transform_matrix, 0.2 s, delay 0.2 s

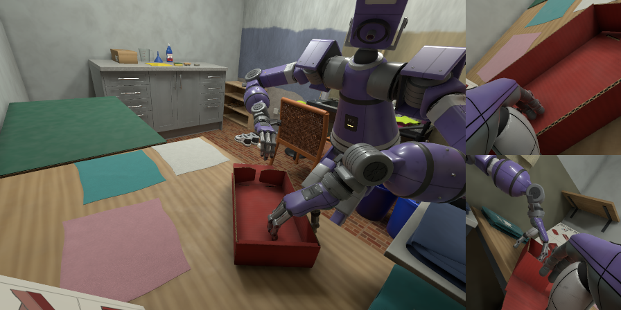R 407 -83 53, 33 48 -82, 46 67 58, 55, tips 15 11 125, 21 82 125, 4 82 125, -12 82 121. L 568 184 19, -2 1 -100, -83 56 2, 85, tips 15 3 124, 21 -97 125, 4 -97 125, -13 -97 122. Base. Camera 936 391 406, -54 -70 -46, -81 58 8
right matrix: -0.823 0.465 0.325 0.407 0.567 0.670 0.479 -0.083 0.005 0.579 -0.815 0.053; gripper: 0.055; thumb: 0.015 0.011 0.125; index: 0.021 0.082 0.125; middle: 0.004 0.082 0.125; ring: -0.012 0.082 0.121
left matrix: -0.560 -0.828 -0.021 0.568 -0.829 0.560 0.012 0.184 0.001 0.024 -1.000 0.019; gripper: 0.085; thumb: 0.015 0.003 0.124; index: 0.021 -0.097 0.125; middle: 0.004 -0.097 0.125; ring: -0.013 -0.097 0.122
base: 0.000 0.000 0.000

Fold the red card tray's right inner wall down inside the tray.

right matrix: -0.824 0.466 0.323 0.402 0.567 0.670 0.479 -0.084 0.007 0.578 -0.816 0.025
left matrix: -0.560 -0.827 -0.045 0.566 -0.828 0.560 0.023 0.186 0.007 0.050 -0.999 0.012; gripper: 0.084; thumb: 0.015 0.002 0.124; index: 0.021 -0.098 0.125; middle: 0.004 -0.094 0.126
